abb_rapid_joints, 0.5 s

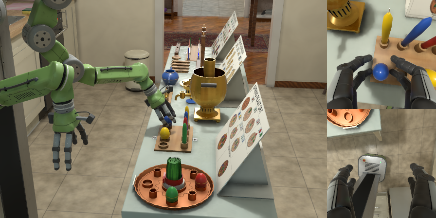R joints -7 -59 70 99 131 137 -142, 312 -157 202, 4 5 -100, 14 -99 -5, 126, tips 18 -74 147, 18 74 147, -18 74 147, -18 -74 147. L joints 48 -25 49 59 36 -66 72, 429 483 51, 50 16 -85, 31 -95 0, 41, tips 18 28 146, 18 -29 147, -18 -29 146, -18 28 146. Torso joints 779. Base. Camera 950 -1197 869, -29 87 -40, 95 31 0
T_ROB_R: MoveAbsJ [-6.7,-59.3,70.5,99.0,131.2,137.0,-141.9], vmax, fine, tool0;
T_ROB_R: g_MoveTo 126.1;
T_ROB_R: Set_thumb [18.4,-73.8,146.7];
T_ROB_R: Set_index [18.4,73.7,146.7];
T_ROB_R: Set_middle [-18.4,73.7,146.7];
T_ROB_R: Set_ring [-18.4,-73.7,146.7];
T_ROB_L: MoveAbsJ [47.7,-24.9,49.4,59.1,36.4,-66.3,72.2], vmax, fine, tool0;
T_ROB_L: g_MoveTo 40.6;
T_ROB_L: Set_thumb [18.3,27.8,146.5];
T_ROB_L: Set_index [18.4,-28.7,146.5];
T_ROB_L: Set_middle [-18.4,-29.2,146.5];
T_ROB_L: Set_ring [-18.4,28.4,146.5];
Set_torso [779.1];
Set_base [0.0,0.0,0.0];

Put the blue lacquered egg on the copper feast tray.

T_ROB_R: Set_index [18.4,73.6,146.7];
T_ROB_R: Set_middle [-18.4,73.6,146.7];
T_ROB_L: g_MoveTo 18.7;
T_ROB_L: Set_thumb [18.3,17.8,143.5];
T_ROB_L: Set_index [18.4,-14.3,142.5];
T_ROB_L: Set_middle [-18.4,-14.9,142.6];
T_ROB_L: Set_ring [-18.4,13.8,142.6];
Set_base [0.1,0.0,0.0];
